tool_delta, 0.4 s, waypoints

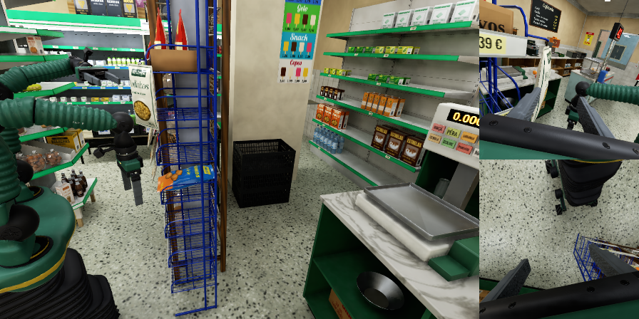R -366 484 744, 0 100 0, -64 0 77, 110. L -520 130 1006, 80 17 -57, -58 0 -81, 68. Base. Camera 715, 2 41 91, 100 -4 0

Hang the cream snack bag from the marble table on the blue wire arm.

done
